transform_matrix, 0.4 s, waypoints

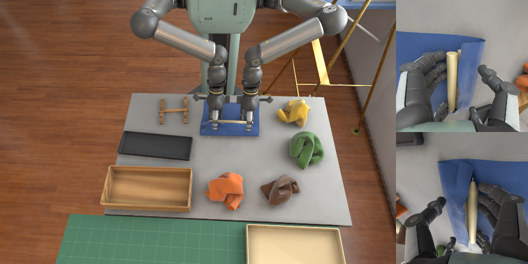R 535 -14 814, 33 -1 -94, -94 2 -33, 60, tips 0 -40 145, 23 38 147, 0 38 147, -23 38 147. L 538 127 812, 35 1 -94, 94 -2 35, 59, tips 0 40 145, 23 -37 147, 0 -37 147, -23 -38 147. Base. Camera 1269 -16 1870, -54 -6 -84, -5 100 -4
right matrix: -0.024 -0.943 0.332 0.535 -1.000 0.023 -0.005 -0.014 -0.003 -0.332 -0.943 0.814; gripper: 0.060; thumb: 0.000 -0.040 0.145; index: 0.023 0.038 0.147; middle: 0.000 0.038 0.147; ring: -0.023 0.038 0.147
left matrix: 0.015 0.938 0.348 0.538 1.000 -0.020 0.013 0.127 0.019 0.347 -0.938 0.812; gripper: 0.059; thumb: 0.000 0.040 0.145; index: 0.023 -0.037 0.147; middle: 0.000 -0.037 0.147; ring: -0.023 -0.038 0.147
base: 0.000 0.000 0.000

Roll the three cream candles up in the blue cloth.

right matrix: -0.023 -0.943 0.332 0.539 -1.000 0.023 -0.005 -0.014 -0.003 -0.332 -0.943 0.815
left matrix: 0.014 0.937 0.348 0.542 1.000 -0.020 0.013 0.128 0.019 0.348 -0.937 0.813; thumb: 0.000 0.039 0.145; index: 0.023 -0.038 0.147; middle: 0.000 -0.038 0.147
